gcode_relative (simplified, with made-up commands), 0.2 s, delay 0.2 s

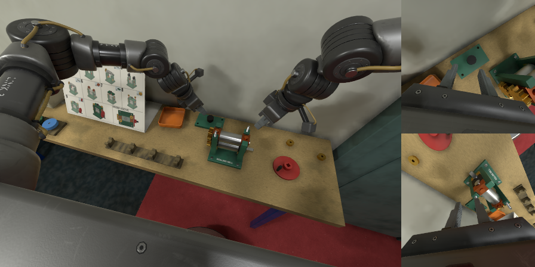R 511 -108 1055, 17 23 -96, -79 61 0, 30. L 611 120 973, 32 -38 -87, -76 -65 0, 48. Base. Head 12 54. Camera 123 14 1484, 57 13 -81, 21 -98 0

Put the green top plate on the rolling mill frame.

T1 G91 G1 X5.9 Y-54.4 Z-9.2 A-2.7 B1.1 C8.1 S36.8
T2 G91 G1 X3.3 Y-7.0 Z-18.3
